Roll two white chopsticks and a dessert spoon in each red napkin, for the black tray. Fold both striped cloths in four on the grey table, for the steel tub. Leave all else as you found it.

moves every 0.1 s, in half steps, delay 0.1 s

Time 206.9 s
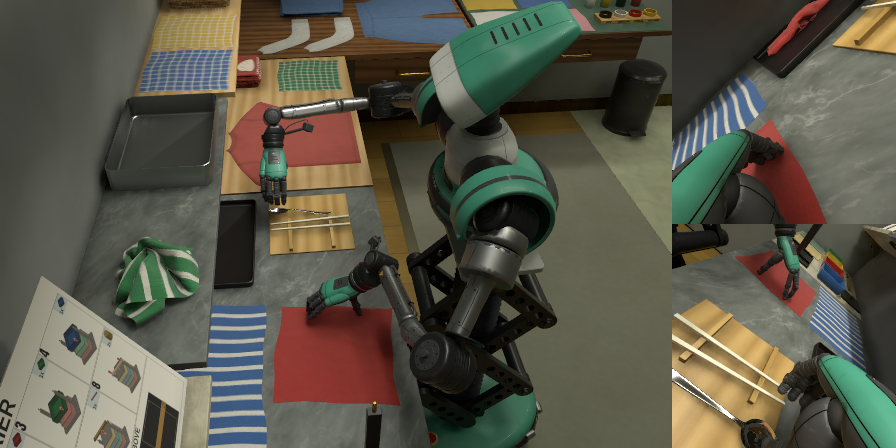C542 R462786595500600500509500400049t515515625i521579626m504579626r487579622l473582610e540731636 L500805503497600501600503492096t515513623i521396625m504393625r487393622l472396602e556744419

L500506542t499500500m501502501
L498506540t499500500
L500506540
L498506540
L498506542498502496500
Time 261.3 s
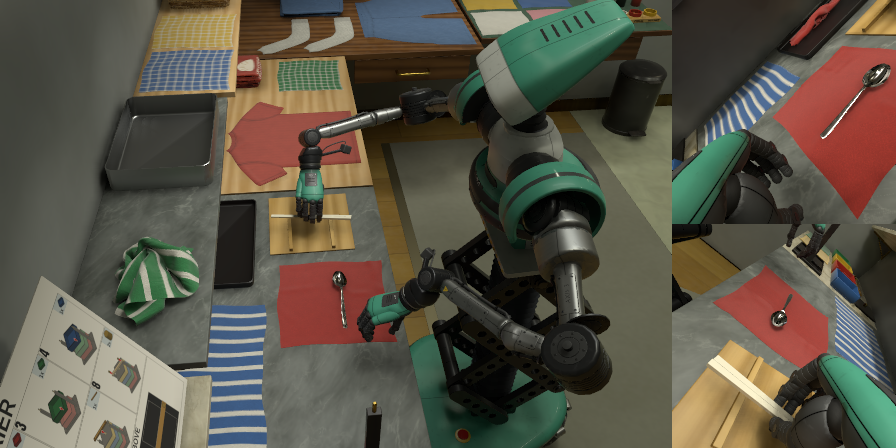C542 R489793577500600500499500400008t515536624i521560625m504559625r487558622l473557609e565735636 L527785471498600500599502488031t515476625i521431626m504430625r488430622l472428609e606716401

R522492452498534500500
R524494452498536500500
R522494452500536500500
R522494454500534500500
R522492452500534502500
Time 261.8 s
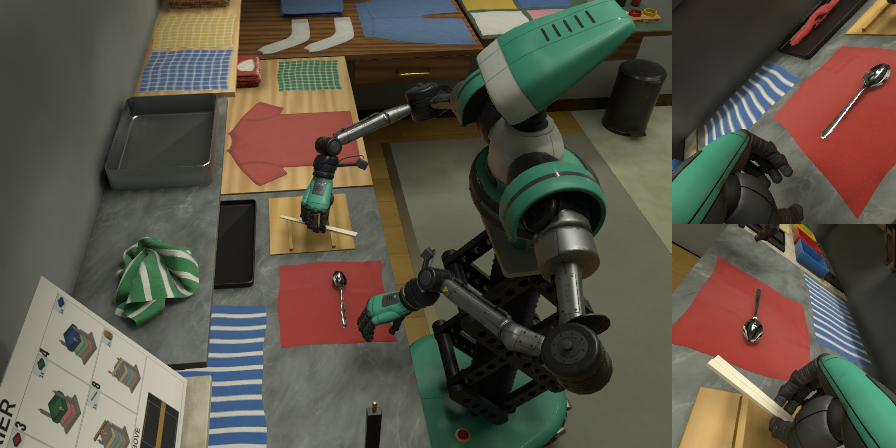C542 R494791564500600500468500405008t515536624i521560625m504559625r487558622l473557609e569735639 L527785471498600500599502488031t515476625i521431626m504430625r488430622l472428609e606716401

R524492452500534502500
R524494452498534500500
R524496452498536498500
R524500450500536500500t500509497
R525504447500534500500
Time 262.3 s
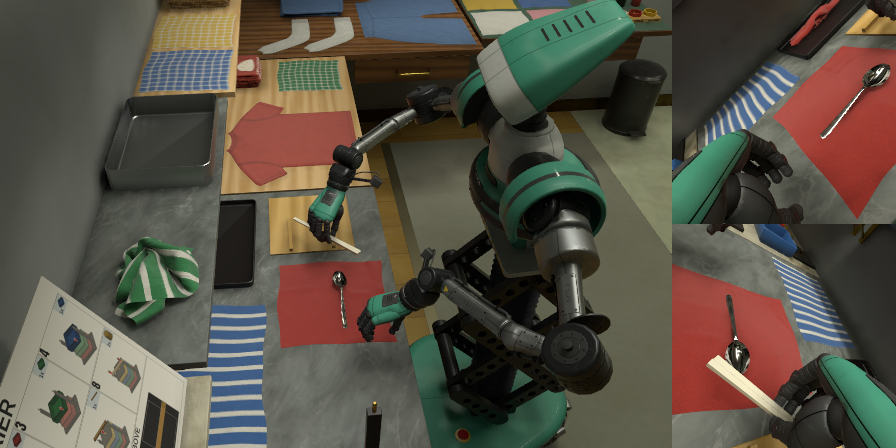C542 R499790552500600500442500418008t515536624i521560625m504559625r487558622l473557609e569737638 L527785471498600500599502488031t515476625i521431626m504430625r488430622l472428609e606716401

R527506447500534500500
R529508447500534500500
R527508447500536500500
R527508447500536500500
R527508447500534502500
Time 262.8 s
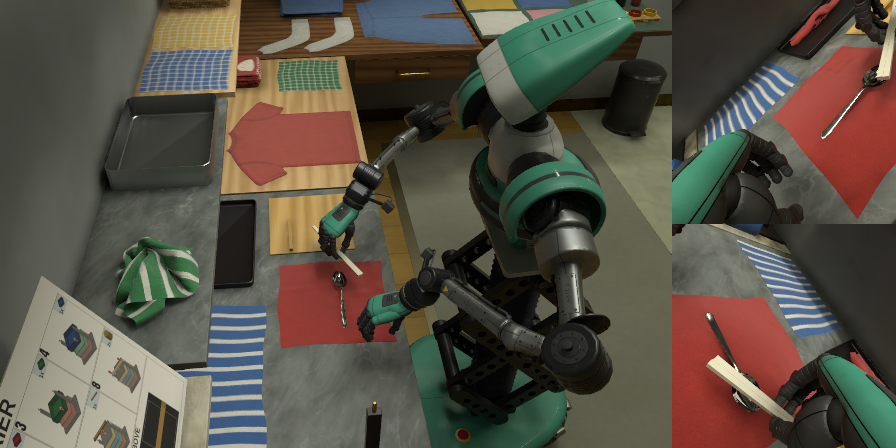C542 R506791537500600500417500444008t515536624i521559625m504559625r487558622l473557609e568750626 L527785471498600500599502488031t515476625i521431626m504430625r488430622l472428609e606716401

R527508449502534502500e484540433
R527508449502534500500e483536429
R525508447500534500500e487536425
R527508447500534500500e491534421
R527510447500532500500e493528420
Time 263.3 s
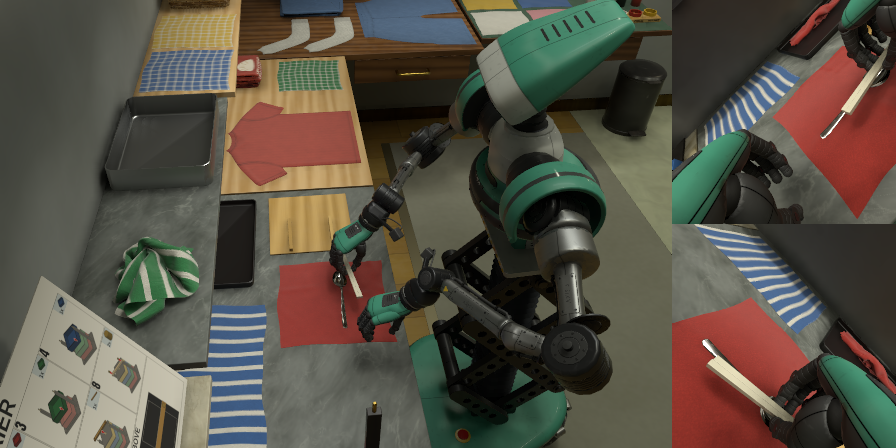C542 R512792523500600500404500472008t515536624i521559625m504559625r487558622l473557609e567760609 L527785471498600500599502488031t515476625i521431626m504430625r488430622l472428609e606716401

R522514452500524502500r500498499
R514520459502514502500
R511526463502510500500 L504502502
R509524465500508500500r500499500
R508514477
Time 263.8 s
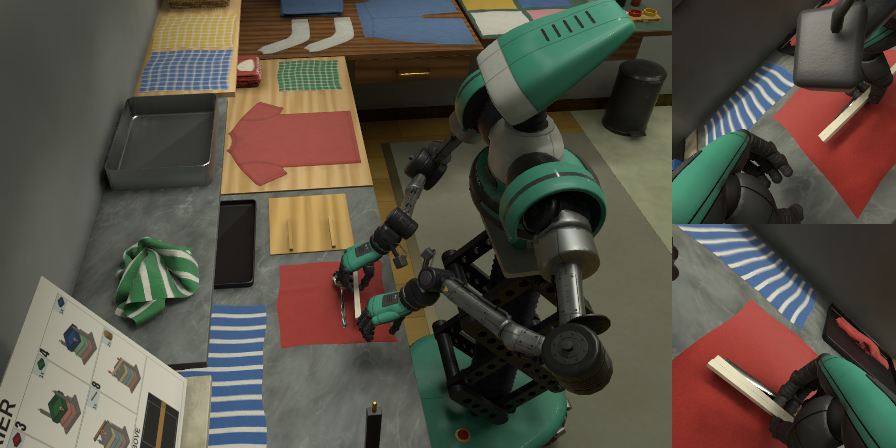C542 R516796512500600500401500489008t515536624i521559625m504559625r487557622l473557609e567764596 L527785471498600500599502488031t515476625i521431626m504430625r488430622l472428609e606716401

hold
R502502502500500500500
R502502502r501498499
hold
hold
